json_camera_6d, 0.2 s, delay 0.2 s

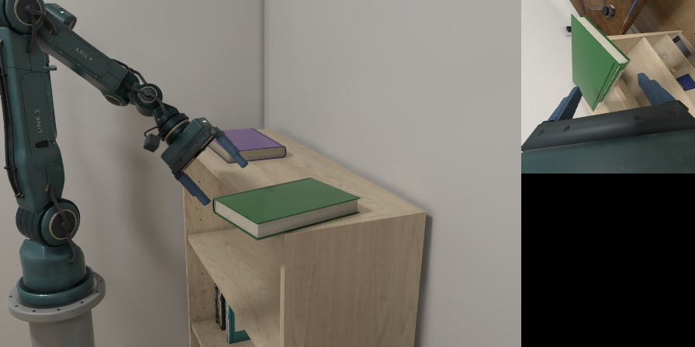R -75 14 1077, 68 73 -9, -67 66 33, 102. Camera 1438, 0 -96 -30
{"arm": {"position": [-0.075, 0.014, 1.077], "rotation": [-0.302, 0.167, -0.939, -0.673, 0.660, 0.334], "gripper": 0.102}}

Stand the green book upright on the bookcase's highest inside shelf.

{"arm": {"position": [-0.067, 0.030, 1.071], "rotation": [-0.597, 0.401, -0.694, -0.336, 0.660, 0.671], "gripper": 0.102}}
